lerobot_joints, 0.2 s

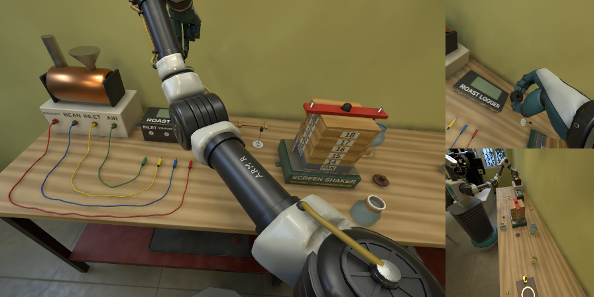R joints 86 11 56 -18 -104 23, 648 -405 384, 0 0 -100, 73 -69 0, 24, tips 15 26 124, 24 65 125, 7 64 125, -10 43 56, -22 42 51. Torso joints 279. Base. Head -42 40. Camera 100 -61 602, 51 -51 -69, -67 -74 6
{"j1.pos": 86.1, "j2.pos": 11.5, "j3.pos": 56.1, "j4.pos": -17.9, "j5.pos": -104.1, "j6.pos": 22.9, "grip.pos": 25, "thumb_x.pos": 15.3, "thumb_y.pos": 25.5, "thumb_z.pos": 124.4, "index_x.pos": 24.4, "index_y.pos": 65.1, "index_z.pos": 125.3, "middle_x.pos": 6.6, "middle_y.pos": 64.3, "middle_z.pos": 125.1, "ring_x.pos": -10.1, "ring_y.pos": 42.9, "ring_z.pos": 56.0, "little_x.pos": -22.0, "little_y.pos": 42.2, "little_z.pos": 51.0, "t1.pos": 279.1, "forward.pos": 0.0, "left.pos": 0.0, "turn_left.pos": 0.0, "pan.pos": -42.0, "tilt.pos": 40.0}

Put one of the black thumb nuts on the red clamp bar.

{"j1.pos": 85.7, "j2.pos": 11.9, "j3.pos": 57.3, "j4.pos": -17.4, "j5.pos": -104.8, "j6.pos": 22.6, "grip.pos": 10, "thumb_x.pos": 16.8, "thumb_y.pos": 35.6, "thumb_z.pos": 122.3, "index_x.pos": 23.4, "index_y.pos": 59.2, "index_z.pos": 123.7, "middle_x.pos": 6.4, "middle_y.pos": 60.5, "middle_z.pos": 123.9, "ring_x.pos": -10.2, "ring_y.pos": 43.1, "ring_z.pos": 55.9, "little_x.pos": -21.4, "little_y.pos": 41.8, "little_z.pos": 50.9, "t1.pos": 279.1, "forward.pos": -11.3, "left.pos": -5.0, "turn_left.pos": -1.5, "pan.pos": -42.0, "tilt.pos": 40.0}
